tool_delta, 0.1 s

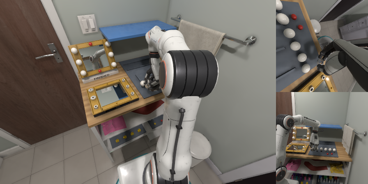R 72 496 567, -48 88 6, 70 42 -57, 26, tips 20 43 176, 33 89 177, 8 90 178, -15 61 79, -31 59 72. Base. Head -20 45. Camera 584, 0 71 71, 100 0 0

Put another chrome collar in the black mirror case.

R488491504500494483485t501507498i500497499m500496499r500500500l501500500 B500500500 E500500
